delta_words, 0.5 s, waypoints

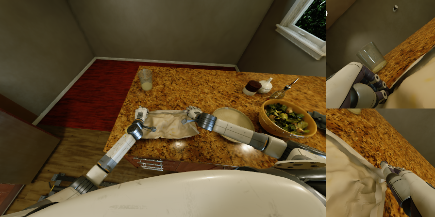R 184 630 369, 0 100 5, -5 -5 100, 28, tips 55 104 74, 26 141 101, 5 153 102, -18 145 98, -40 123 85. L -124 663 459, 5 81 59, -7 59 -80, 0, tips 20 -46 124, 24 -55 127, 6 -41 122, -10 -43 56, -22 -42 51. Base. Head -9 53. Camera 1598, 0 80 60, 100 0 0

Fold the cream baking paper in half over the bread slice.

R right 5 down 25 near 5 tipaway 0 close 1t500500500i500503496m500500500r500500500l500500500 L down 4 away 1 tipnear 1t496483492i497515495m499504498r500500500l501501500 B500500500 E499500
